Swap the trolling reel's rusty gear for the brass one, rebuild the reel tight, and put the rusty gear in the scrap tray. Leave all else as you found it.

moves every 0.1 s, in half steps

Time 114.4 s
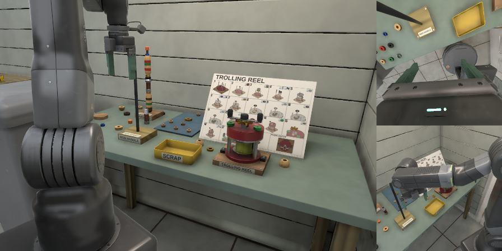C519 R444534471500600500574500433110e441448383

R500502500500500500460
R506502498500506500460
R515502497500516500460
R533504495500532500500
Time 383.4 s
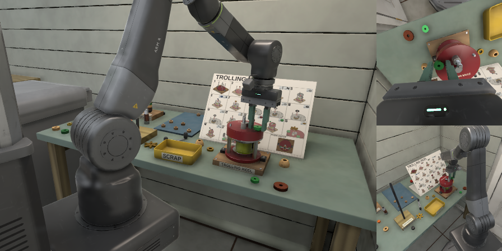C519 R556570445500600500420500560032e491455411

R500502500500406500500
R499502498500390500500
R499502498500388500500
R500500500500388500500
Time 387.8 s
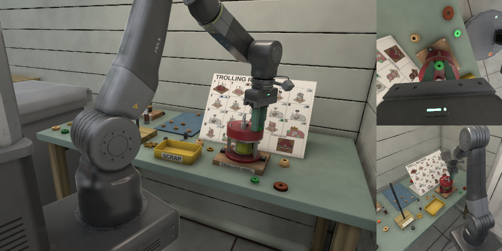C519 R556570445500600500424500435024e491455411

R499502498500612500500
R498502501500612500500
R498502501500612500500
R499502498500612500500
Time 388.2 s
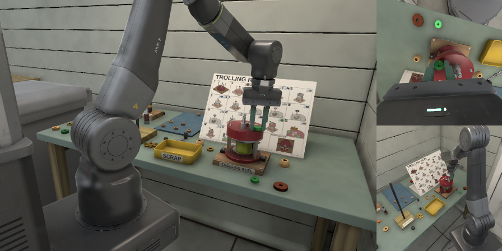C519 R556570445500600500403500524024e491455411

R499502498500606500510
R499502498500566500508
R499502498500524500500
hold
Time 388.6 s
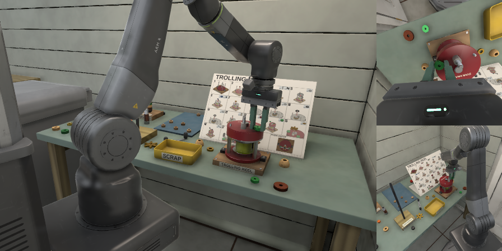C519 R556570445500600500420500560024e491455411

hold
hold
hold
hold
R498502501500452500500
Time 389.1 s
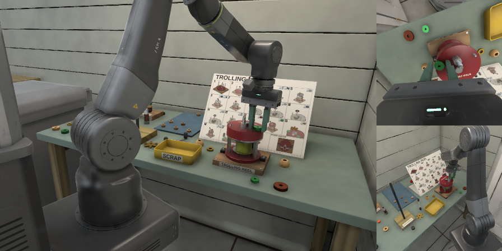C519 R556570445500600500417500556032e491455411

R498502501500406500500
R500500500500390500500
R500500500500388500500
R500502500500388500500
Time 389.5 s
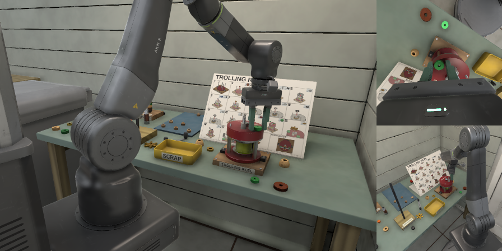C519 R556570445500600500403500477032e491455411

R500502500500388500500
R499502498500388500500
R497500499500388500500
R498500501500388500500
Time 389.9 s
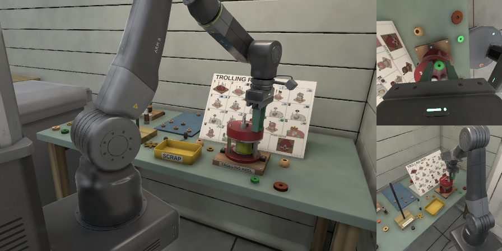C519 R556570445500600500452500412032e491455411

R500502500500388500500
R499502498500388500500
R499502498500388500500
R500502500500390500500
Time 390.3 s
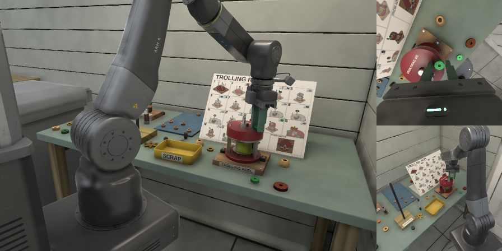C519 R556570445500600500534500406032e491455411

R500502500500390500500
R499502498500388500500
R499502498500388500500
R500502500500388500500
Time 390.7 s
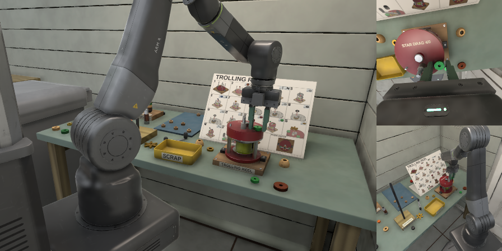C519 R556570445500600500593500462032e491455411

R498500501500388500500
R497500499499388498500
R499502498499388498500
R500502500500388500500
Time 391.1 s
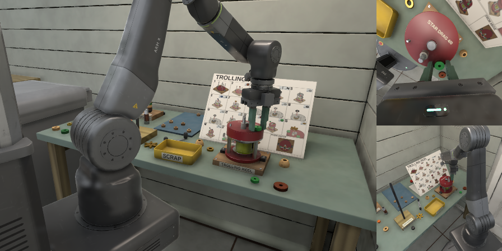C519 R556570445500600500590500544032e491455411

R500502500500388500500
R499502498500388500500
R499502498500396500468
R500500500500432500500
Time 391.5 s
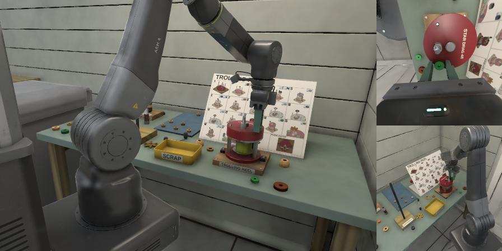C519 R556570445500600500533500594032e491455411

R500500500500480500500
R500502500500542500500
R499502498500592500500
R498502501500612500500
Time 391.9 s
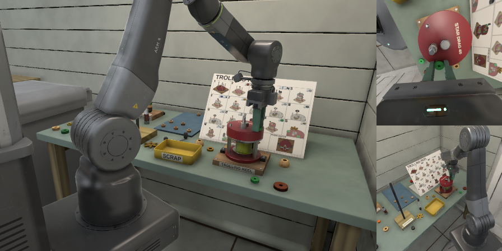C519 R556570445500600500567500574023e491455411

R498502501500616500500
R498502501500616500500
R499502498500618500500
R499502498500618500500
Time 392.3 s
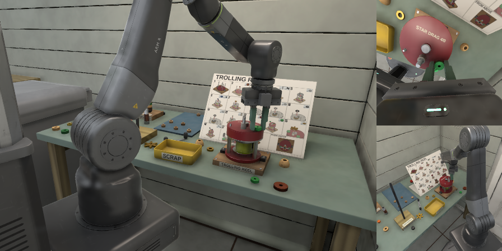C519 R556570445500600500600500497024e491455411

R499502498500620500500
R497502499500620500500
R497502499500618500500
R497502499500618500500
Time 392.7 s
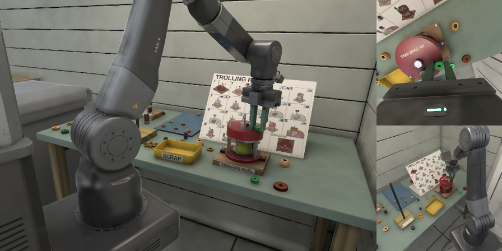C519 R556570445501600500562500421024e491455411

R497502499500620500500
R498502501501620502500
R500502500503618501500
R500502500502618499500
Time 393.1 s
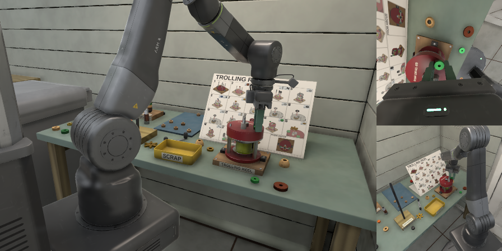C519 R556570445500600500479500402025e491455411

R500502500500620500500
R500502500500618500500
R500502500500618500500
R498502501500618500500
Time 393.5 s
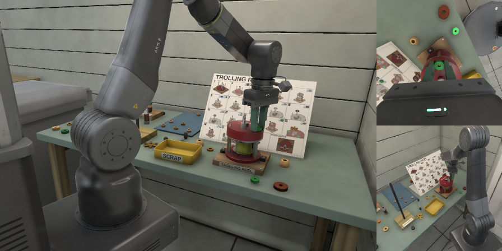C519 R556570445500600500412500453025e491455411

R500502500500610500500
R499502498500572500500
hold
hold
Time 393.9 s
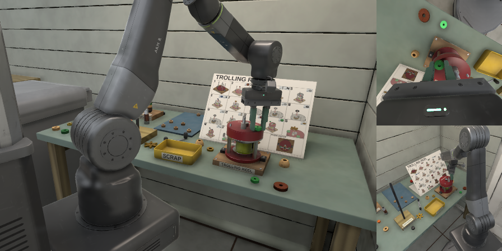C519 R556570445500600500400500493023e492455411

hold
R499502498500542500500
R499502498500580500500
R497502499500594500500
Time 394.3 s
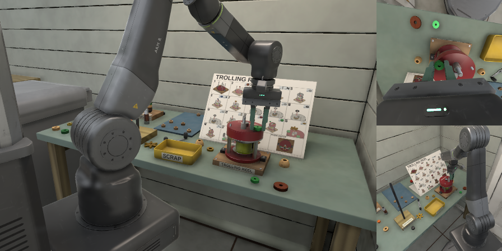C519 R556570445500600500405500530024e492455411

R498502501500588500500
R498502501500556500500
hold
hold
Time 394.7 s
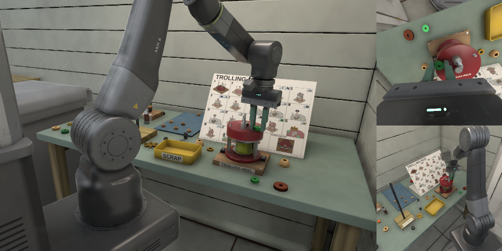C519 R557570445500600500419500559024e492455411

hold
R497502499500502500510
R497502499500502500509
hold
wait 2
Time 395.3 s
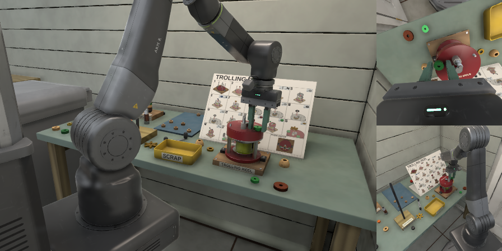C519 R556570445500600500420500560033e491455411

hold
R500494500
R500482500
R499466498
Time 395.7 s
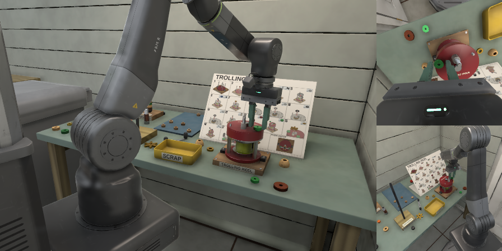C519 R556567446500600500420500560033e491455411

R499450498
R500450500500498500500
R500464500500492500500
R498480494500472500500
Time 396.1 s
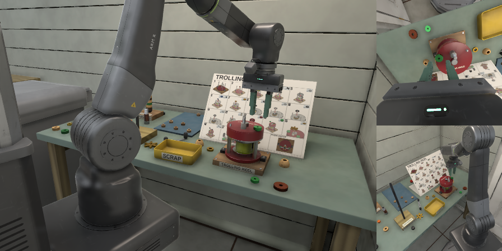C519 R556558445500600500417500556033e487453407

R497492485500440500500
R496504476500414500500
R493514468500398500500
R493522461500390500500
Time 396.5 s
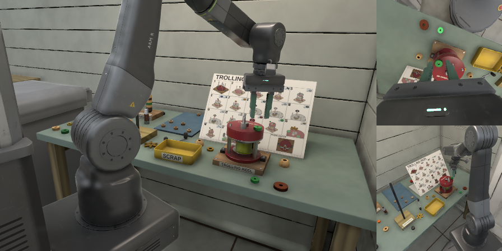C519 R555559440500600500400500492033e485452405

R491528458500388500500
R491532458500388500500
R491532458500388500500
R493536461500388500500
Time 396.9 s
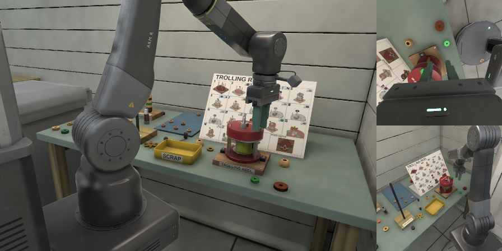C519 R554565432500600500431500427033e486451402

R494538466499388498500
R494542470499388498500
R495544475500388500500
R495546479498386501500
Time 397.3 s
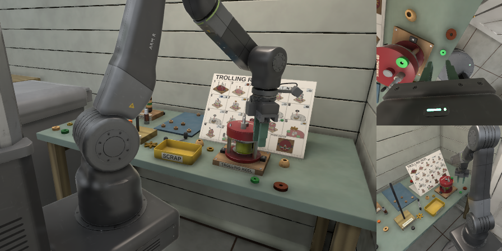C519 R553575424500600500519500402033e489452402

R495548482498386501500
R497550485500388500500
R498550489500388500500
R498550494500390500500
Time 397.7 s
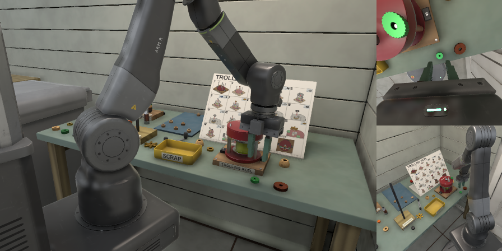C519 R552585422500600500586500450033e495455405

R498550494500394500500
R499544496502410499500
R499530498501438497500
R497518499499466498500
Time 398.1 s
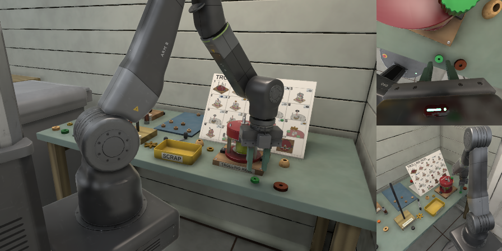C519 R552593421500600500600500505033e501458409

R498508501500486500500
hold
hold
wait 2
R499510498
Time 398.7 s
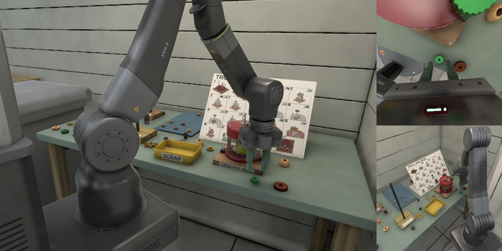C519 R552593421500600500600500508033e501459409

R500522500
R500534500
R500542500
R500536500
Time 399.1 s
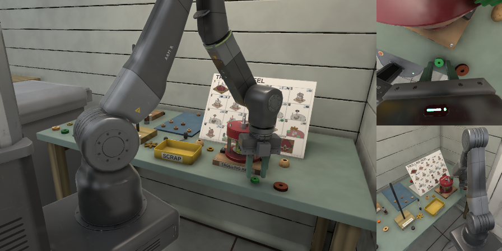C519 R552600421500600500600500508033e506462412

R500524500
R497510499
hold
hold
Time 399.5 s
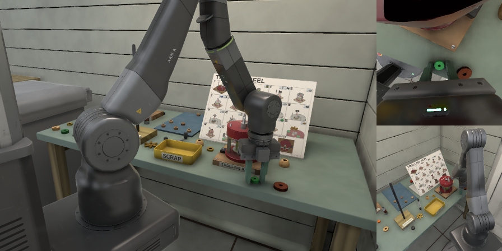C519 R552603421500600500600500508033e508464413

R500502500500500500467
hold
hold
hold
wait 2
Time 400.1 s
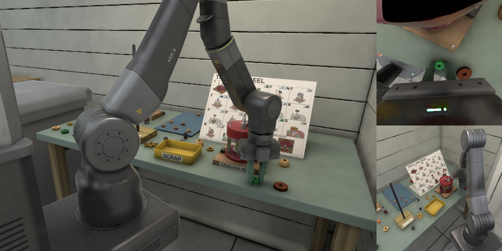C519 R552603421500600500600500508024e508464413

R500490500
R500476500
R499466498500496500500
R499460498500488500500
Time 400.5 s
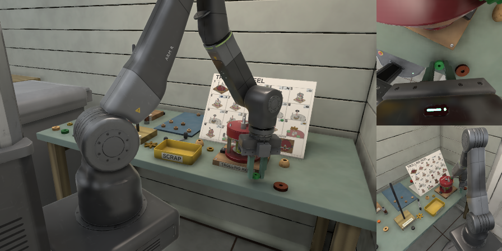C519 R552598421500600500600500509024e505461411

R498450501500470500500
R498436504500448500500
R494418509498426501500
R491406516498412501500
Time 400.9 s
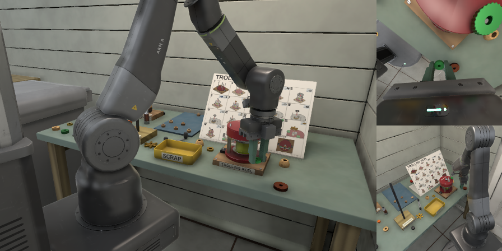C519 R552584422500600500589500545024e494455405

R488402525500400500500
R481406537500394500500
R474420554500392500500
R468436570500394500500
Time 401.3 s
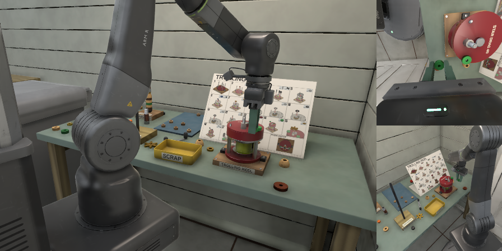C519 R549565428500600500542500591024e480449400

R461456585501400502500
R458472591501406502500
R462488583500416500500
R468498567500428500500
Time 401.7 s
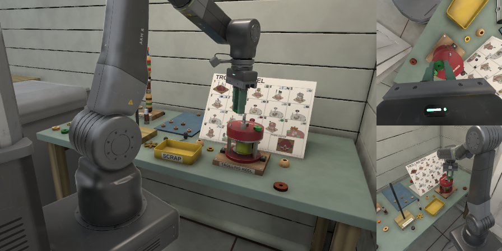C519 R539556449501600499462501593024e475449403

R479508543501448502500
R488518522501466502500
R496532508
R498544501502496499500
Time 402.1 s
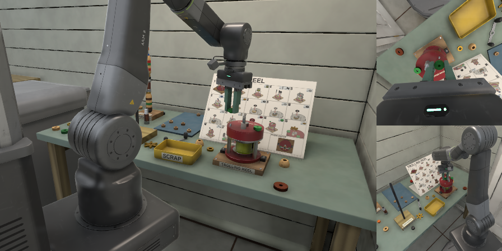C519 R536559455500600500438500579024e476450407

R500548500
R500544500500500500500
R499534498
R499522498
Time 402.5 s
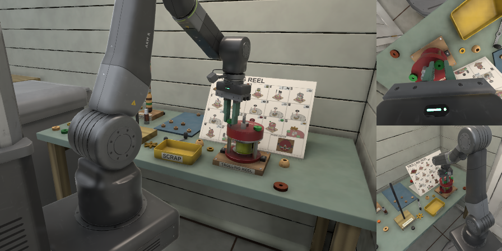C519 R536568455500600500438500578024e480452411

hold
hold
R497506499500550500500
R497506499500600500500
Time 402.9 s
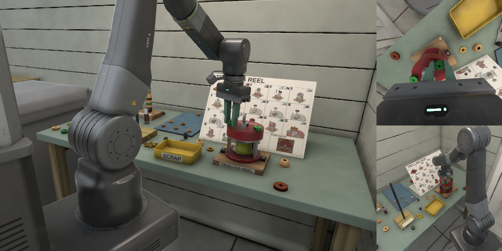C519 R536569455500600500450500586024e480452411

R497506499500618500500
R499506498500620500500
R499506498500622500500
R497506499500622500500
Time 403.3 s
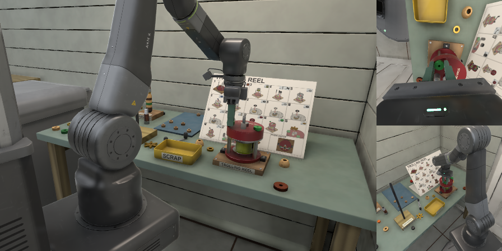C519 R536569455500600500535500594024e480452411

R497506499500620500500
R497506499502620499500
R497506499502622499500
R497506499500622500500
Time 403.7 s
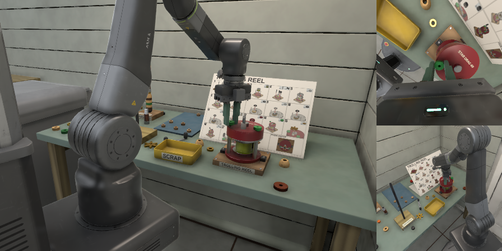C519 R536569455501600500595499531024e480452411

R497506499501620502500
R497506499501620502500
R497506499500622500500
R497506499500622500500
